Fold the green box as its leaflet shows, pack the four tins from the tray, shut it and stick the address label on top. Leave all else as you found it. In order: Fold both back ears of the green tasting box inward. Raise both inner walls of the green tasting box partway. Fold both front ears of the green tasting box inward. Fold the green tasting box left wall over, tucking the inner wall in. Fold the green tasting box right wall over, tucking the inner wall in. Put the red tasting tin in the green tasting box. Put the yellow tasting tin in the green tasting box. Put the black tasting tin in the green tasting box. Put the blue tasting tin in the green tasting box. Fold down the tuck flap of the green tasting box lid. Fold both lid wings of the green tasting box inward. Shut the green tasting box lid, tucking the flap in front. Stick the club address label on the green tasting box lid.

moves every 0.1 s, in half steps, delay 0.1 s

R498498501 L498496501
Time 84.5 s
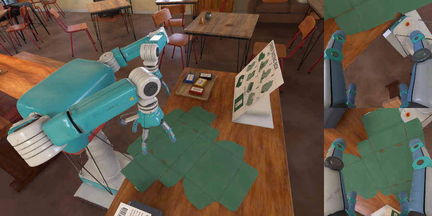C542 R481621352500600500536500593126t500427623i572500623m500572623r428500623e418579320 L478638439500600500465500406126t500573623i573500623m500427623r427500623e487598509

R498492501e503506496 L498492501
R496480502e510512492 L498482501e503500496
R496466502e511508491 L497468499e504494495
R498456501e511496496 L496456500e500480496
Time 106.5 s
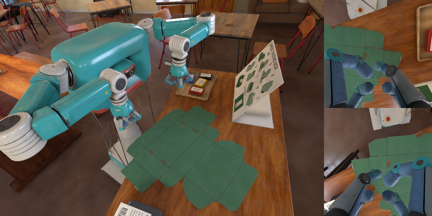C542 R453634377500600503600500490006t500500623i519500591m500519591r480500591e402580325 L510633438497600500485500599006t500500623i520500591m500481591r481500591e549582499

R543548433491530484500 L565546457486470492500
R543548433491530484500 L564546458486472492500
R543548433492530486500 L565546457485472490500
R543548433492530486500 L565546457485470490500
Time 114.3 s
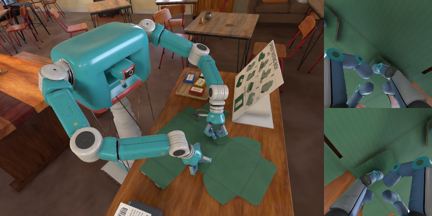C542 R523674356542588520586468460003t500503622i519500591m500519591r480500591e430614341 L546672387491588454440532573001t500495620i520500591m500481591r481500591e539615482

R495398498481516506500t500497501 L500398504513484482500t500505503
R483400489482516508500t500499500 L505398518513484482500t500501500
R457432476486514508500e476450472 L515432549511486487500t500499499
R430470464489512506500t500501499e446468461 L519472576508488493500t500498499
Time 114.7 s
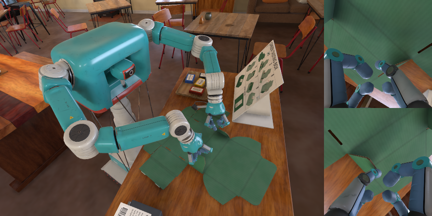C542 R522655355539592504583467456007t500499624i519500591m500519591r480500591e431602338 L547654389506592461436534569008t500502625i520500591m500481591r481500591e542601482

R416490460491510505500 L520490590506490494500
R416494460493510504500 L517492593506490494500
R415504462493510504500 L515504592506490494500e517488575
R414516465493510504500 L514516591506490494500
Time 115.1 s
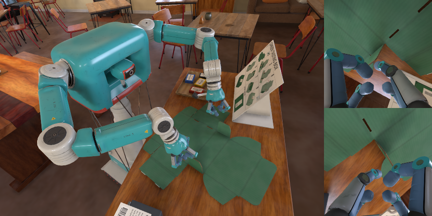C542 R505651347536593495580466451006t500500623i519500591m500519591r480500591e417597329 L551650407514593467432533565006t500500624i520500591m500481591r481500591e548597497

R414522465494510506500 L511520590506490494500
R415522467494510506500 L511520590506490494500
R416524469491510505500 L509524591506490494500
R417528470491510505500e435492490 L508528589506490494500
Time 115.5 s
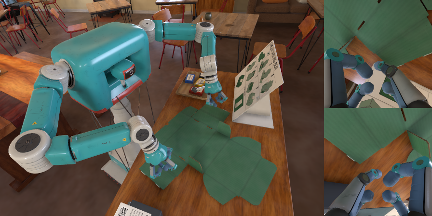C542 R486656339532594487578466446006t500500623i519500591m500519591r480500591e401597324 L554654427521594472429534561006t500500624i520500591m500481591r481500591e549596513

R421536473493510504500 L507536583506492494500
R429540475494508506500 L505540575506492494500
R456526486 L503526546505494497500
R485506497498502501500
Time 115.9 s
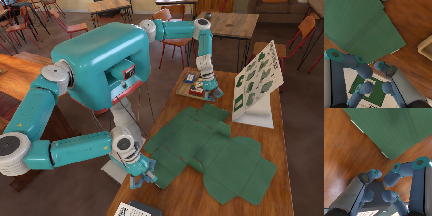C542 R469664332528594480575466443006t500500623i519500591m500519591r480500591e388597323 L556663445526594478426534558006t500500624i520500591m500481591r481500591e547597528

hold
hold
R502502529500508500500 L534502499499508498500e501488502
R504510553500516500500 L563510497499516498500e500492504
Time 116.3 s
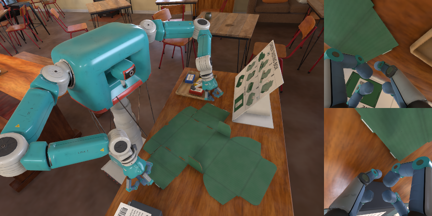C542 R467665332527594479575466443006t500500623i519500591m500519591r480500591e386597323 L556664447527594479425534557006t500500624i520500591m500481591r481500591e547598528

R504530541500512500500 L549530498500512500500
R502548515 L513548499
R499542503 L496540497
R501526502 L495524498
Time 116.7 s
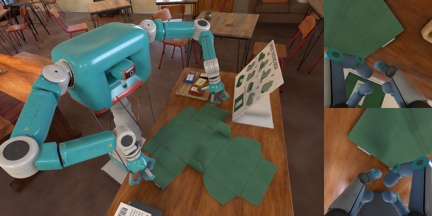C542 R468672339525594477570466437006t500500623i519500591m500519591r480500591e391603324 L565671447525594477430534563006t500500624i520500591m500481591r481500591e547599528

R507510508 L493510495
R509502513 L490502490
R509498513t500499501 L489500488
R508498510 L490498490
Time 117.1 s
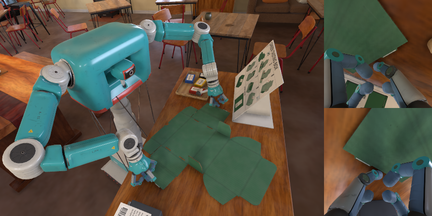C542 R469675341525594477570466437004t500502622i519500591m500519591r480500591e393606325 L564674445525594477430534563004t500498622i520500591m500481591r481500591e547602526

R506496506t500498502 Lt500503502
Rt500497503 Lt500504502
R503498505t500496503
Lt500505502
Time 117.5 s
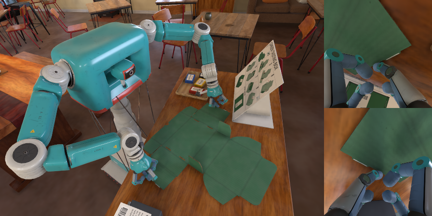C542 R470675341525594477570466437004t500502623i519500591m500519591r480500591e394606325 L563674444526594478430534563004t500498622i520500591m500481591r481500591e547602525

R503498505502500499500 L493496495499502503500
R505490504507500505500t500496502 L494488494504502507500
R507478505511500512500 L496478493509502511500t500505503
R510470506515498515500t500496501 L497470490513500516500
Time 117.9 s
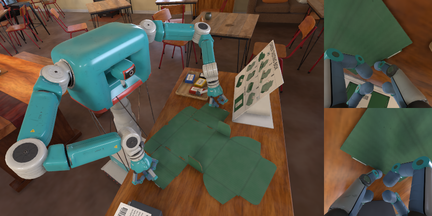C542 R470674341522595479570470436006t500500624i519500591m500519591r480500591e394605325 L563673444523595480429530564008t500501624i520500591m500481591r481500591e547602525

R512466509518498515500 L492466486515500519500
R516464512520500519500 L487464480517500523500
R521464518522498520500t500499500 L484464475518502524500t500499500
R526466522524498519500e548486508 L482468471518502524500t500499500
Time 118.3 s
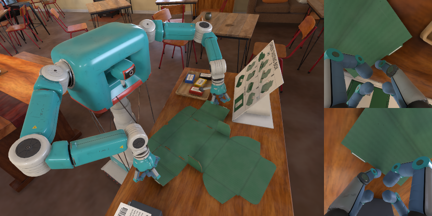C542 R472668342507599491573488433007t500498624i519500591m500519591r480500591e400602325 L563666443510599493426512566009t500502624i520500591m500481591r481500591e549598518

R530470525525498520500t500499501e554488511 L477470467519502526500t500499499
R533476527526498522500t500499501 L474476462519502526500
R534484529525498520500t500499501 L473484460519502526500
R536490528525498520500 L473490460519500526500
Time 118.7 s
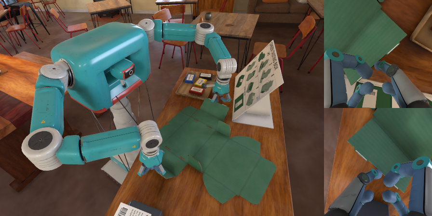C542 R476661345490599507573512433005t500500622i519500591m500519591r480500591e410598327 L560659439493599509426488566007t500501623i520500591m500481591r481500591e549596505

R532496526522500520500 L477498462516500525500t500500501
R527504519517500514500t500499502 L482506471512500518500t500499501
R516510512508500507500 L488510482506500511500t500499500
R497516499497500495500t500498502 L498516501495502496500
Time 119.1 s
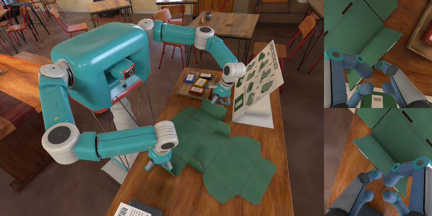C542 R480658350478596520571530436005t500500623i519500591m500519591r480500591e421599331 L556656434478595520429470564007t500501624i520500591m500481591r481500591e547596492

R483522486487500484500 L511522517484502484500t500499500e513496552
R476528481478500478500 L516528525478500478500
R474530482478500476500 L514532525476500477500t500498500
R478532485480500477500 L511532519477500479500t500498499
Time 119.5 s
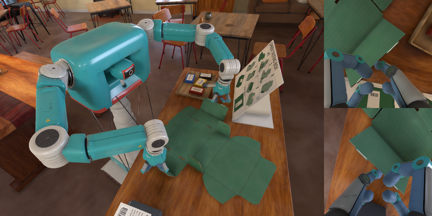C542 R476660346490599508573513433005t500501623i519500591m500519591r480500591e414598328 L559659438491599510426487566007t500500624i520500591m500481591r481500591e548595500

R483528486483500477500 L508528514480500481500
R487518489489500483500t500497502 L509516511483500486500
R487502489492500490500 L510502515492502493500
R485476485500498500500 L514476517501500502500t500501501
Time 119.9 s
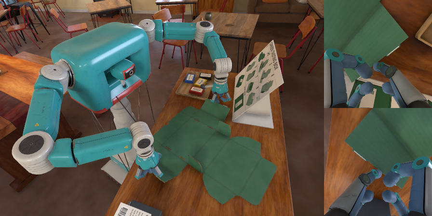C542 R473664342503600497574496433007t500499624i519500591m500519591r480500591e404599325 L562663442503600497426504567004t500498622i520500591m500481591r481500591e549596513

R482456487506500506500t500501499 L510456518506500506500t500501501
R471462518499500498500 L479460523499500498500t500501500
R459476555488500486500e464480493 L443476534488500486500t500501500
R454482574482500480500 L424482540481500478500
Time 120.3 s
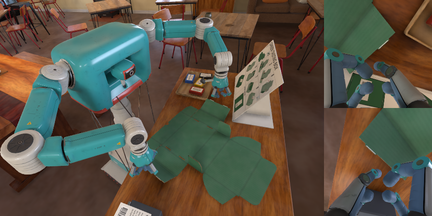C542 R468658344504600496574495433006t500499624i519500591m500519591r480500591e399596324 L560657446504600497426505567006t500499623i520500591m500481591r481500591e549593517

R457486574482500480500 L420486537480500481500e489484563
R472504573 L422500520e494496526
R486520574501500502500 L423518506501500502500e502514495
R496530575507500508500 L424530499506500506500e504524470
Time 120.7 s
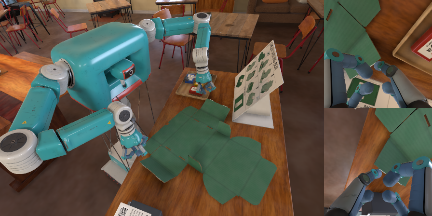C542 R461657360515598487573480434006t500500624i519500591m500519591r480500591e395595323 L543656452515598487427520566006t500500623i520500591m500481591r481500591e548590529

R498528570507500508500 L429528496507500508500
R496518543 L456516499
R499504514 L484504500
R499498503 L496498502501500502500
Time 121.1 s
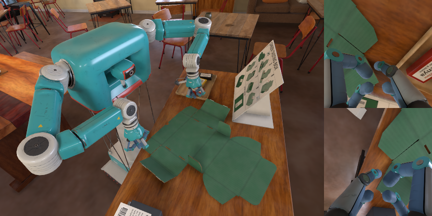C542 R460662372511599490573486434006t500500624i519500591m500519591r480500591e404601326 L532661452511599490427515566006t500500623i520500591m500481591r481500591e548594524

hold
L500498500
R499500503 L499500498
R502512508 L497512499
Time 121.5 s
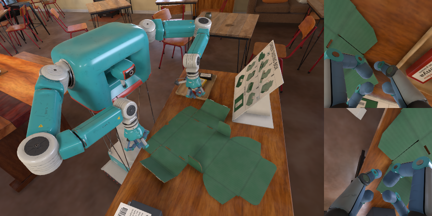C542 R460662372511599490573486434006t500500624i519500591m500519591r480500591e405602326 L531661451510599491427514566006t500500623i520500591m500481591r481500591e548595524

R504528511500502500500 L496528497500502500500
R505544509 L496544497
R502552504 L497552499
R501540502 L497542499
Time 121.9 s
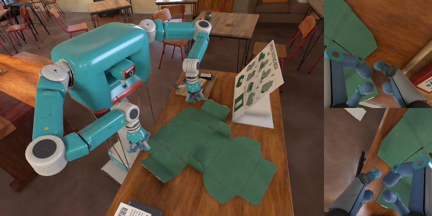C542 R461670374510599490573486433006t500500624i519500591m500519591r480500591e406606327 L531669451510599491427513567006t500500623i520500591m500481591r481500591e548598522

R500526504 L496526497
R505510509 L493510495
R509502511 L488500491
R511500512 L486498487
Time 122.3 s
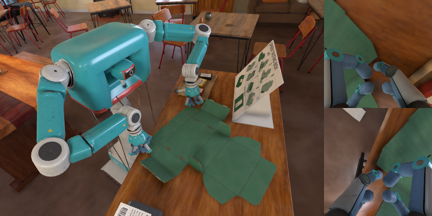C542 R462675375510599490573486433004t500502622i519500591m500519591r480500591e407610329 L530674450510599491427514567005t500499622i520500591m500481591r481500591e548603521

R511498512 L489498488
R508498510t500496502 L493498492t500502501
hold
Rt500495503 Lt500503502
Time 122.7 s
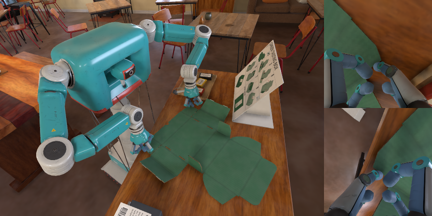C542 R463675376510599490573486433003t500502622i519500591m500519591r480500591e410611330 L529674448511599492427514567005t500499622i520500591m500481591r481500591e548604518

hold
R503498505502498499500 L490498494498500501500t500503502
R498500492502494499500t500494503 L474498489498496501500
R491500475502490499500 L456498483498492501500t500504502
R486500467502488499500t500494504 L447498479496490502500
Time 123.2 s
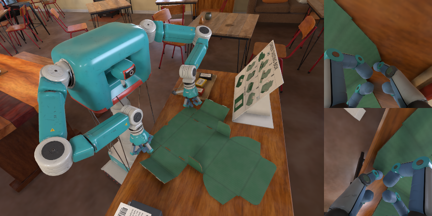C542 R463675374510599490574486435004t500502622i519500591m500519591r480500591e408611329 L526674448512599492425514565005t500498622i520500591m500481591r481500591e548604517

R488500470502488499500t500494504 L450498480497490504500
R494500485t500493504 L464498485t500505502
Lt500505503
hold
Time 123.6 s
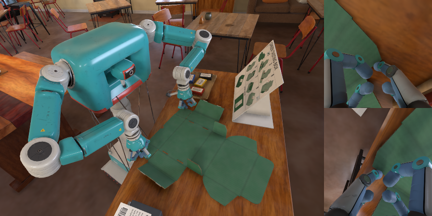C542 R460675368511599490578486439004t500501623i519500591m500519591r480500591e402607327 L519674446512599493421514560005t500499622i520500591m500481591r481500591e547608512

Rt500493503
R501500506
R504490507505498502500t500492503 L491488491500500504500t500505503
R505480509508498507500 L491476489504500507500e505480484
R511468512512498509500 L491466484507502512500t500503501e505476479
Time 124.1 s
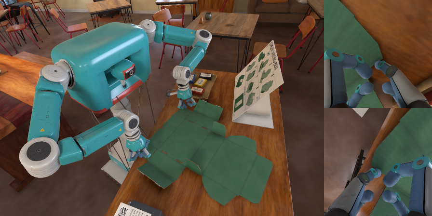C542 R460674368509599492578488439009t500496625i519500591m500519591r480500591e402607326 L519672445510599494421512560009t500502625i520500591m500481591r481500591e547608512

R516458516515498515500t500496502 L490460482510502518500
R520456523519498517500 L485460476511500524500
R524460528521500518500t500498501 L484462470514500525500t500501500
R528468530520500516500t500499501e542488509 L480468468513502523500t500500499
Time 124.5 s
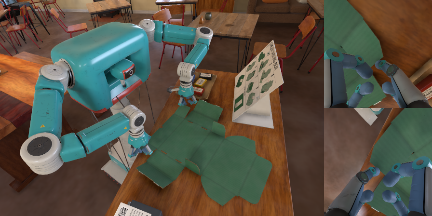C542 R462666369495600501579504439010t500495625i519500591m500519591r480500591e406603326 L518664444498600504420496560008t500502624i520500591m500481591r481500591e548602507

R525476529517500514500t500499501 L480476468509502520500
R514482517508500502500t500500501 L491482484499500507500t500501501
R497490499496500489500t500500501 L506490506490498494500
R473510476487500480500t500502500 L520508532484500484500
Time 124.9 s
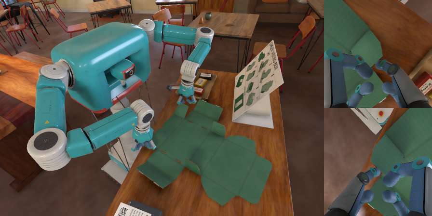C542 R465660372489599508578513439010t500496625i519500591m500519591r480500591e412599328 L516659440490599509422487561009t500503624i520500591m500481591r481500591e548600501

R457530460482500476500t500504498 L528530551480500477500t500498499
R464550467481500474500 L521550543479500475500t500497499
R481560486482500476500 L508560523482500476500
R496544502490500485500 L497544504490500485500
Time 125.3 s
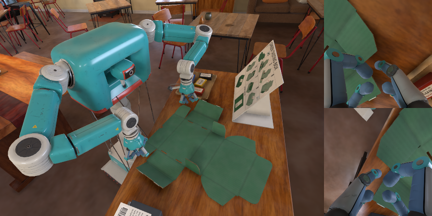C542 R458669365507600495579491439006t500500624i519500591m500519591r480500591e400601325 L521668448507600495421508561007t500501624i520500591m500481591r481500591e548602514

R508520514 L487520489
R518504524 L480504477
R523492529 L477492471
R517474523 L483474477
